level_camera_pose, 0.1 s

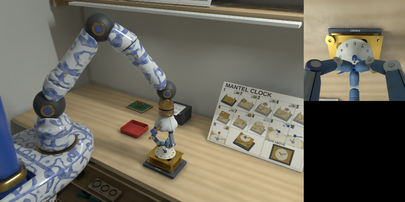R 57 662 902, 1 100 -1, -45 1 89, 7, tips 0 -12 132, 9 5 132, -10 6 131. Base. Camera 766, 0 45 89, 100 0 0
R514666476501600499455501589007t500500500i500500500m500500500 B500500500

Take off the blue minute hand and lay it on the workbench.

R518660478501600499450501587000t500506496i491494493m507496495
